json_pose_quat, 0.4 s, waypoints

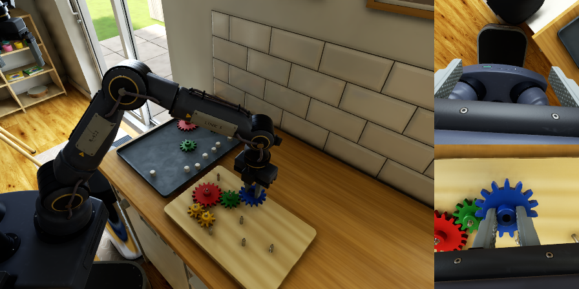R 101 -708 1001, 0 0 -100, -64 -77 0, 23. L 378 -16 1286, 0 0 -100, 0 -100 0, 110. Base. Camera -381 -611 1627, 74 1 -67, -1 -100 -2
{"right": {"position": [0.101, -0.708, 1.001], "rotation": [0.000, -0.941, 0.339, 0.002], "gripper": 0.023}, "left": {"position": [0.378, -0.016, 1.286], "rotation": [0.001, -1.000, 0.000, 0.001], "gripper": 0.110}, "base": [0.000, 0.000, 0.000]}

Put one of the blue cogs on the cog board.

{"right": {"position": [0.102, -0.708, 0.993], "rotation": [0.000, -0.940, 0.340, 0.002], "gripper": 0.000}, "left": {"rotation": [0.000, -1.000, 0.000, 0.000]}}
